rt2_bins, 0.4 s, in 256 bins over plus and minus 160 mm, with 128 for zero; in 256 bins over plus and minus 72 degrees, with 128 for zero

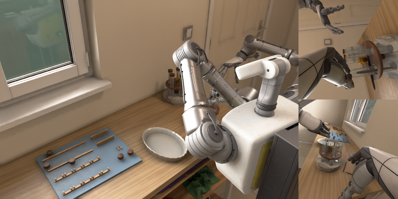R 559 -367 1025, -24 28 -93, 35 92 18, 104, tips 9 -10 133, 25 112 135, 6 113 135, -11 113 131. L 450 -118 1036, 60 61 -51, -75 65 -10, 0, tips 18 -41 122, 19 -60 124, 7 -48 73, -10 -44 65. Base. Camera -424 741 1799, 73 -42 -54, -51 -86 -1

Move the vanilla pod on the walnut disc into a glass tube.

0 128 128 128 128 128 128 0 128 128 128 128 128 128 128 128 128 128 128 128 128 128 128 128 128 128 245 127 132 128 127 124 128 128 128 130 128 129 132 128 128 128
